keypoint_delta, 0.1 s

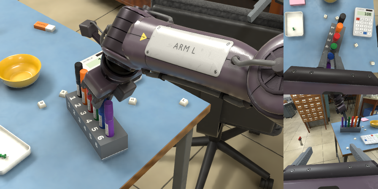R 297 548 831, -67 38 -64, -68 4 73, 110. L -72 625 675, -29 91 31, 73 0 68, 17. Camera 752, 1 67 74, 100 -1 0

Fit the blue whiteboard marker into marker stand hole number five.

R500500500 L500502500516500513485500485
